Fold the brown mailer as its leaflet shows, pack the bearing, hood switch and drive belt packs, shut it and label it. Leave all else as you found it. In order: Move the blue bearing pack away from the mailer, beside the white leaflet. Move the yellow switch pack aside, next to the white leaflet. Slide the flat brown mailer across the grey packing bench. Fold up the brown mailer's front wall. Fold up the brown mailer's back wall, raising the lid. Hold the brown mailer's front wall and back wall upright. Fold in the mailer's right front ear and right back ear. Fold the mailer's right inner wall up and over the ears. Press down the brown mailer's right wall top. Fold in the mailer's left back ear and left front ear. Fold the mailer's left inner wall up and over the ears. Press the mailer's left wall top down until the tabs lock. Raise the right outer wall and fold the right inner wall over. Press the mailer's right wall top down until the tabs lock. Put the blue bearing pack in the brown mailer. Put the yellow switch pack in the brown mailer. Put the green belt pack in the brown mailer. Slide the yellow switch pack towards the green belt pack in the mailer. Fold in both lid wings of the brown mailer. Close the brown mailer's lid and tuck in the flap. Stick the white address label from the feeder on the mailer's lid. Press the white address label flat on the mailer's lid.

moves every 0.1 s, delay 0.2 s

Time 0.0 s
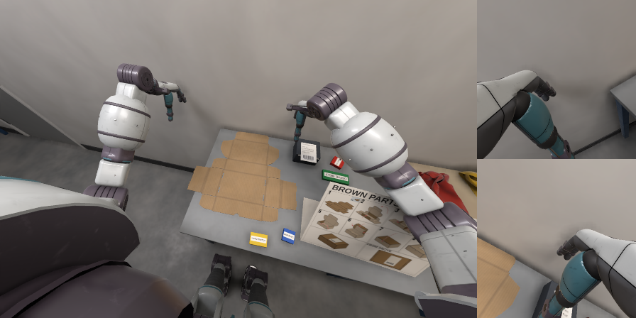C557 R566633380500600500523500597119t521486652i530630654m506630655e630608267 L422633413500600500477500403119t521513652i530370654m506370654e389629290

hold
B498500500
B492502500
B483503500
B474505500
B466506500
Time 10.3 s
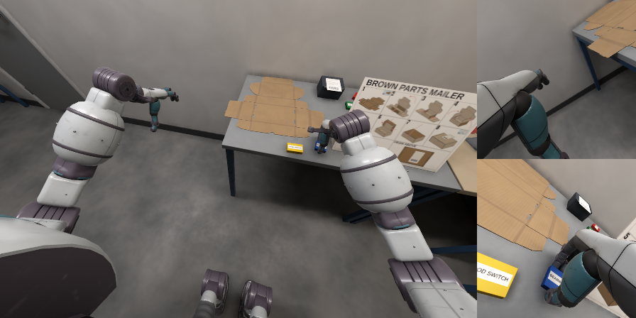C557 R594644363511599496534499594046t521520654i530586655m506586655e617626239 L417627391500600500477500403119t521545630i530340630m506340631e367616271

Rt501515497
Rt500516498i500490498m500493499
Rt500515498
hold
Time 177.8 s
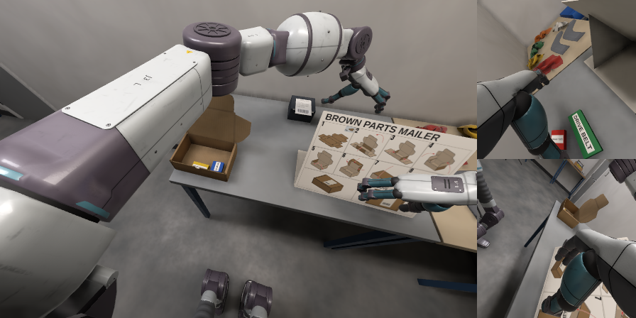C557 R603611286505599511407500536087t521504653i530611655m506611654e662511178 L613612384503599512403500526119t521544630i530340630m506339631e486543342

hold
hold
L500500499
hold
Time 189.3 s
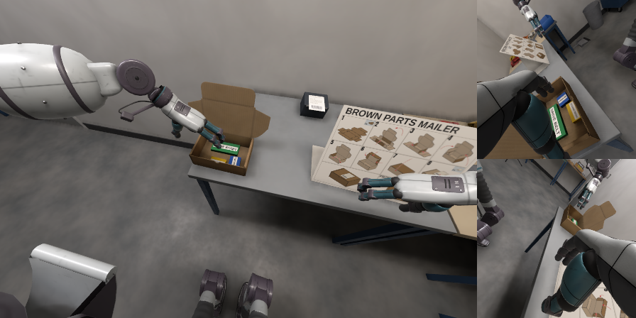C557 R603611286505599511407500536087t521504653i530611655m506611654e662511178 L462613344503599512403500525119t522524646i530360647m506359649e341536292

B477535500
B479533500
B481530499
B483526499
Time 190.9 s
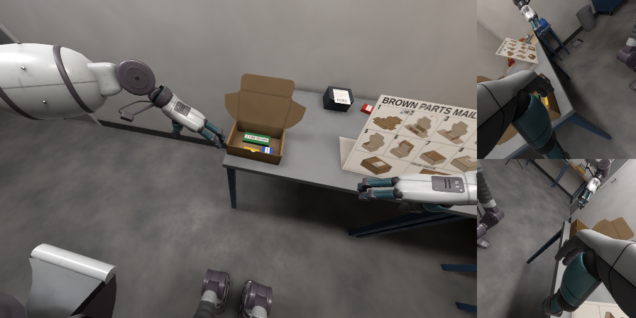C557 R603611286505599511407500536087t521504653i530611655m506611654e662511178 L462613344503599512403500525119t522524646i530360647m506359649e342536292

R472503523498500501500 L496498517493482498500t500490505i500510505m500511503
R472502522498501501500 L495498515493481498500t500489505i500511505m500511502
R471502522498501501500e497574529 L494498515493481498500t500489503i500511503m500511501
R470502523498500501500e493567536 L494498516494481498500t500490501i500509501m500510500
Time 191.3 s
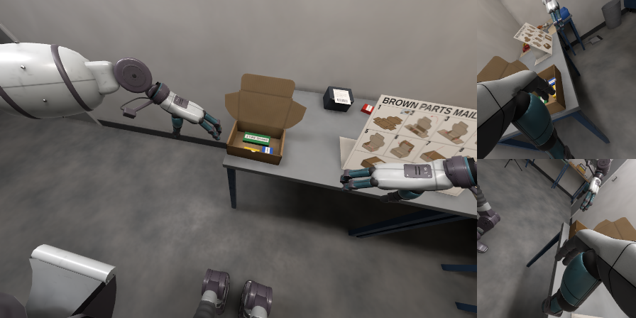C557 R592612294504600508406500535087t521504653i530611655m506611654e666536186 L461612350504600503400504500119t522517650i530368652m506370654e341536290

R466503526497500501500e488564544 L494498518493479497500t500490501i500508500m500510500
R461504529496500502500 L493498521491475497500t500491500i500508499m500510500
R457504533497500502500 L492498523490472496500i500509500m500511500
R452505537496500502500 L492499523490470494500t500497498i500510500m500511500
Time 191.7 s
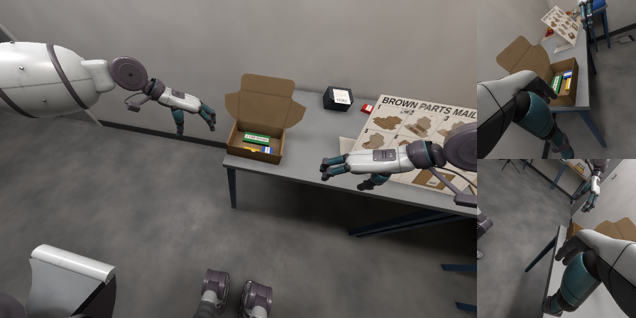C557 R579613304502600504407500536087t521504653i530611655m506611654e663567202 L458611357507600494405505470101t522504654i530381655m506383654e340536289

R448504539496500501500 L492499524490467492500t500494500i500510500m500510500
R446504540496500501500 L493500523490466490500t500491500i500510500m500505500e496497493
R446505539496501502500 L494500521492467489500t500490500i500504500m500504500e495498491
R450505536497500502500 L496500517494469489500t500495500i500500499m499500500
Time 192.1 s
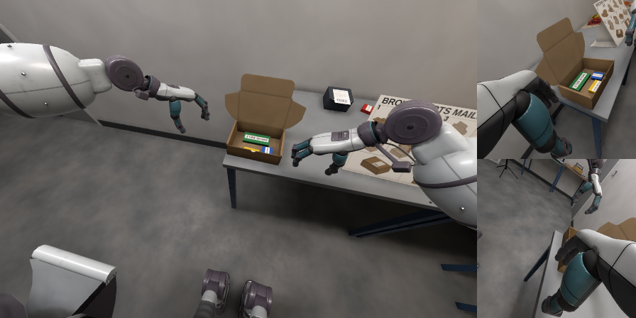C557 R561615317499600498407500536087t521504653i530611655m506611654e650590229 L456611365518597484424504435083t522497653i530392655m506395654e339537287

R454505532498500502500 L497501514495471488500t500498500i500503500m500503500
R457506527 L497501513496472488500i500502500m500501500
R458507524 L498502512496473489500t500496500i500502500
R458508524 L499502510497476490500t500495500i500502500m500501500
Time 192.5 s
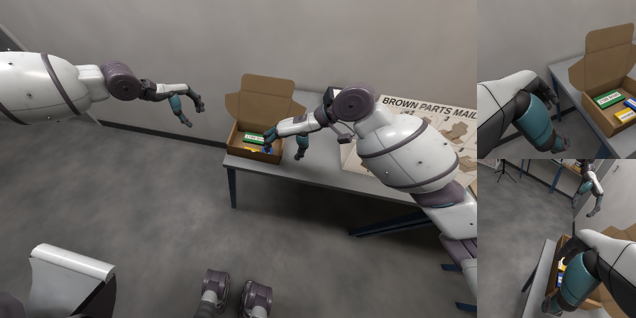C557 R539617333498600492407501536087t521504653i530611655m506611654e634600255 L455610374541590486463503407069t522488653i530398654m506399654e337537284

R454510526 L500501506499486494500t500499500i500501500m500499500
R454509525 L500500502t500499500m500500499
R471505515 Li500499500m500499500
R491502505
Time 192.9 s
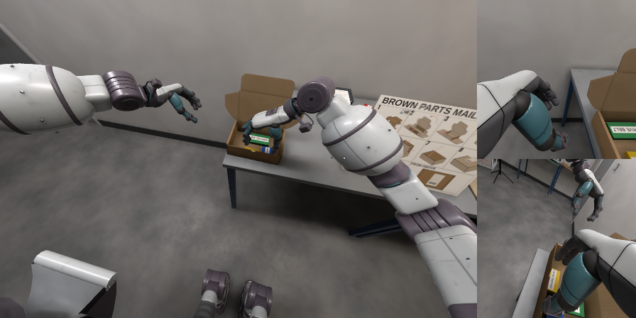C557 R517621346497600491407500537087t521504653i530611655m506611654e619605270 L455610380557582500500500400063t522484653i530401654m506401655e336539282

L502499499500500500500
L502499499
hold
hold
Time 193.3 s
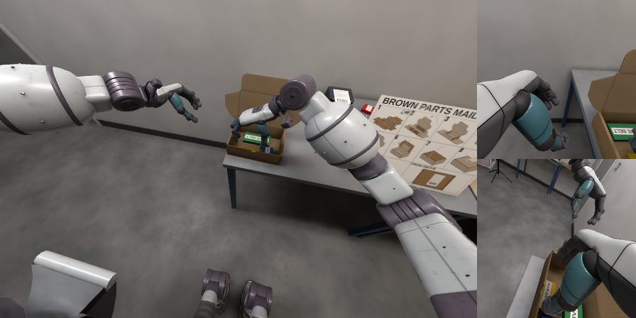C557 R510622350497600492407500537086t521504653i530611655m506611654e613606275 L455610380558582501501500400064t522484653i530401654m506400654e337539282

L498501500
L499501500
hold
hold
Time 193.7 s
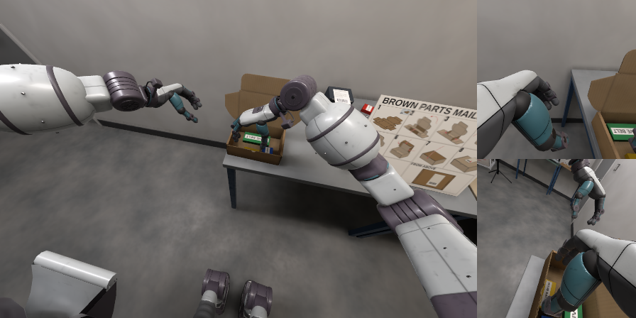C557 R510622350497600492407500537086t521504653i530611655m506611654e613606275 L455611380558582500501500400064t522484653i530401654m506400654e337539282

hold
R500502500
R503515502
R505530503
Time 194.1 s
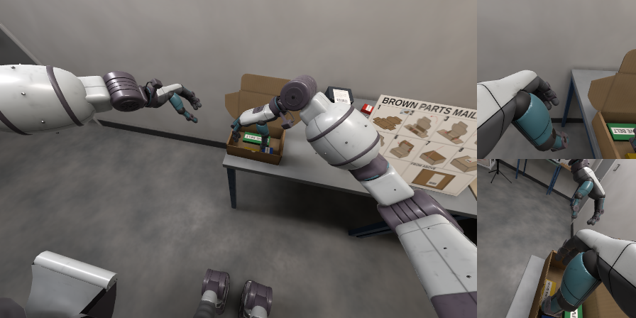C557 R510622350497600492407500537086t521504653i530611655m506611654e613606275 L455611380558582500501500400064t522484653i530401654m506400654e337539282

R505539502
R502538500
R501525499
hold
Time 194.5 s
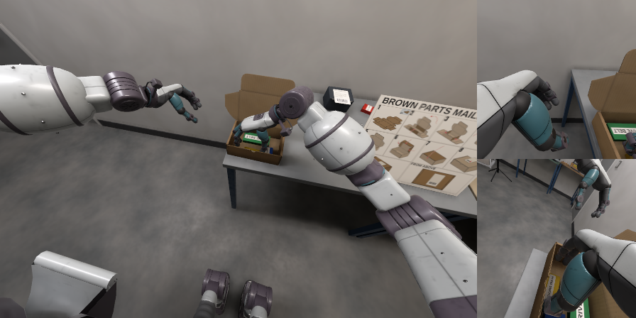C557 R511633351496600492407500537086t521504653i530611655m506611654e613610271 L455611380558582500501500400064t522484653i530401654m506400654e337539282

R500500500
hold
hold
R500502500
R500505500t501501500
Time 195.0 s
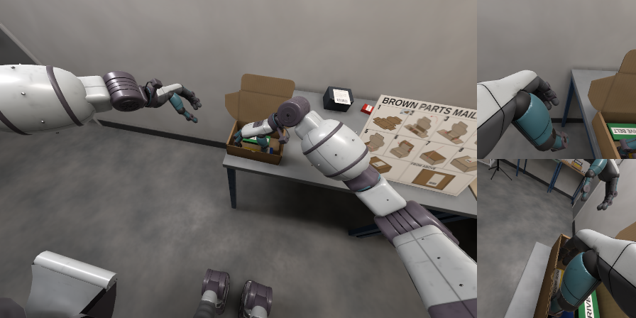C557 R512639350497600492407500537086t521504653i530611655m506611654e613612269 L455611380558582501501500400064t522484653i530401654m506400654e337539282

R500506500
R500506500
R500506500
R500505500
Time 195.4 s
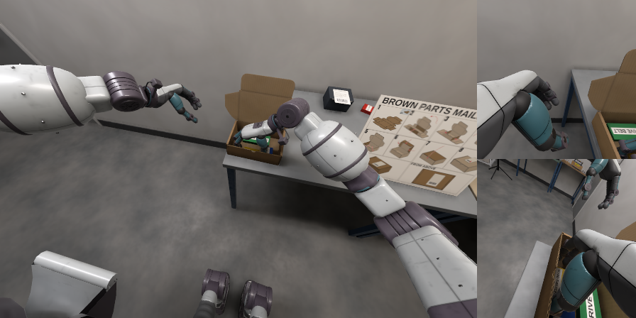C557 R512641350497600492407500537086t521505653i530611655m506611654e613612268 L455611380558582500501500400064t522484653i530401654m506400654e337539282

R500503500
R500503500
hold
hold
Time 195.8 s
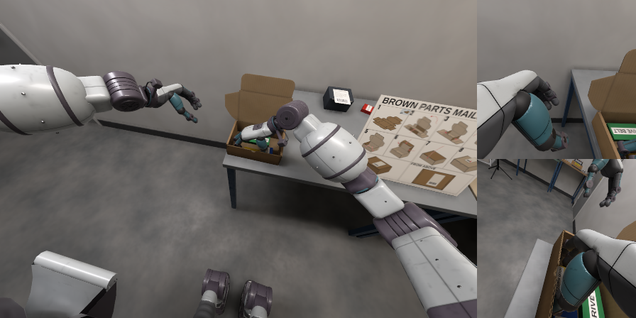C557 R512643350497600492407500537085t521505653i530611655m506611654e612613268 L455611380558582500501500400064t522484653i530401654m506400654e337539282

Rt501499500
hold
Rt501501500i500499500m500498500
Rt500505500i500495500m500495500
R500499500t500508500i500492500m500491500
Rt500511500i500490500m500489500
Rt500511500i500490500m500489500
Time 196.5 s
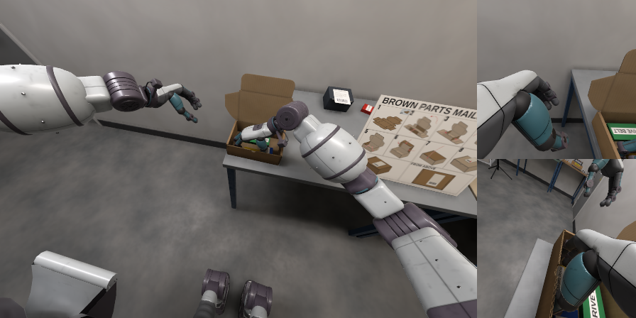C557 R512643351496600492407500537083t521506653i530609655m506610654e612613267 L455611380558582500501500400064t522484653i530401654m506400654e337539282

Rt500499500i500495500m500499500
Rt500502500i500501500
Rt500507500i500499500m500499500
Rt501511499i500497499m500497499
hold
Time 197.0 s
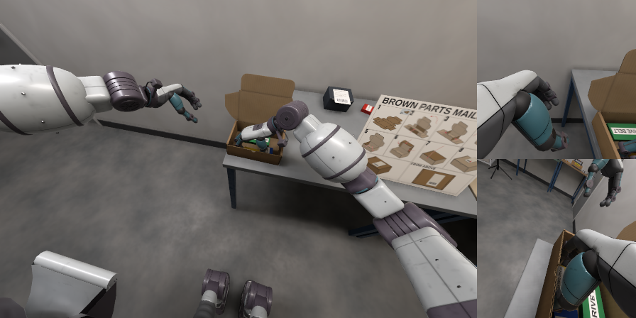C557 R512643351497600492407500537068t521512653i530600655m506602655e612613268 L455611380558582500501500400064t522484653i530401654m506400654e337539282

Rt500511499i500493499m500493499
R499500500
R497499501
R494498503
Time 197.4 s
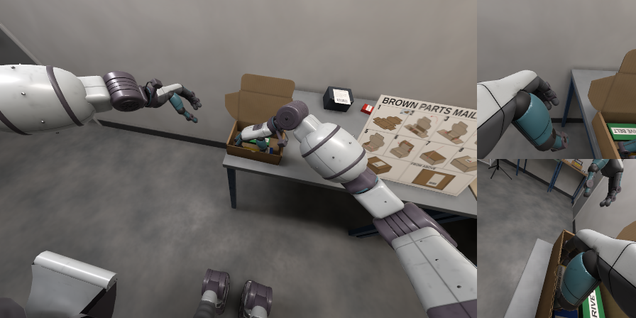C557 R512643351497600492407500537065t522515653i530600654m506602654e612613267 L455611380558582500501500400064t522484653i530401654m506400654e337539282

R494498507
R496499510
R499499511
R502500511
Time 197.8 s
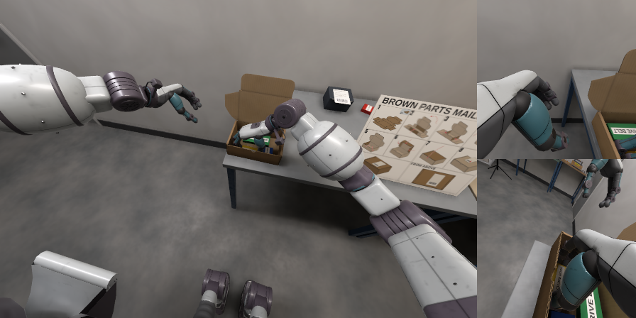C557 R510643353497600492407500537065t522515653i530599654m506601654e611613269 L455611380558582501501500400064t522484653i530401654m506400654e337539282

R503501508
R502502504
R500501501
hold
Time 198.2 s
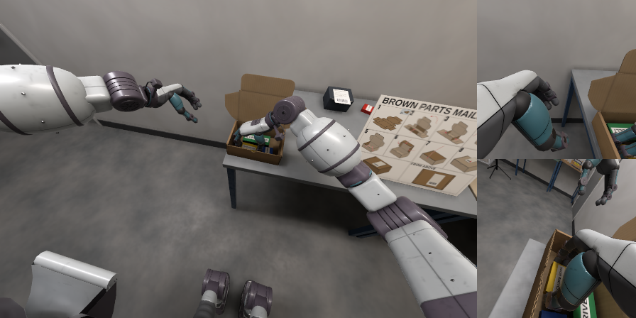C557 R510643356497600492407500537065t522515653i530599654m506601654e609612272 L455611380558582500501500400064t522484653i530401654m506400654e337539282

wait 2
Rt500505500i500497500m500497500
R499501501t499500500i500499500m500499500
Rt500499500i500501500m500501500
hold
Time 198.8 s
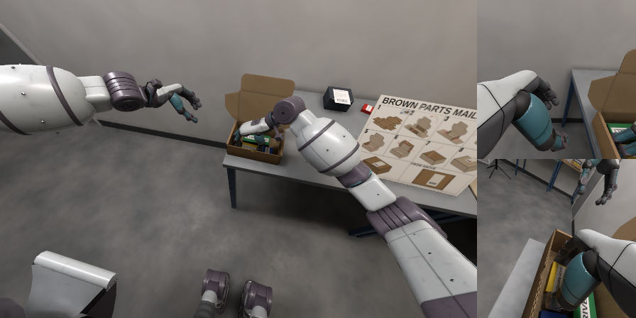C557 R510643357497600492407500537066t521514653i530600654m506601655e609612272 L455611380558582500501500400064t522484653i530401654m506400654e337539282

Rt501500500i500502500m500502500
hold
Rt500496500i500505500m500505500
Rt500492500i500508500m500508500
Rt500493500m500506500
Rt500497500m500505500
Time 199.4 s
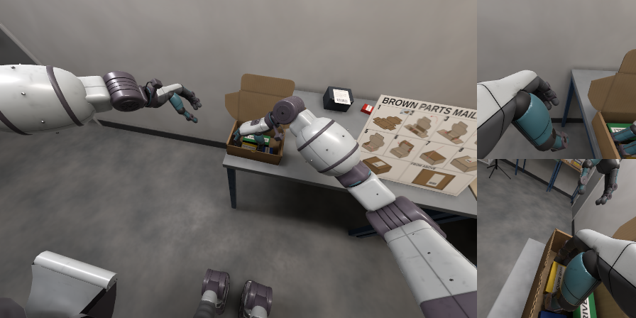C557 R510643357497600492407500537071t522512653i530603654m506604655e609613272 L455611380558582500501500400064t522484653i530401654m506400654e337539282

hold
hold
hold
hold
R501484500
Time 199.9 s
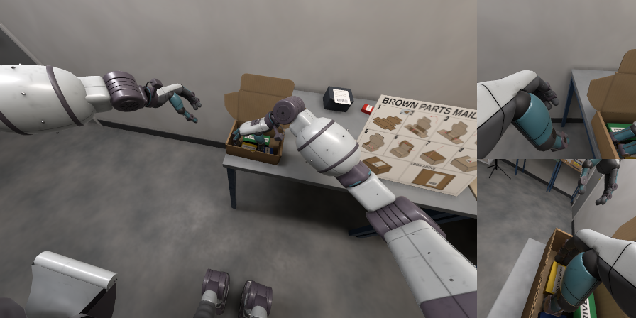C557 R510643357497600492407500537084t522506653i530609654m506611654e609613272 L455611380558582500501500400064t522484653i530401654m506400654e337539282

R502467501m501500500e506485511
R506456502m500498500
R513457501499502500500
R528462498498510501500
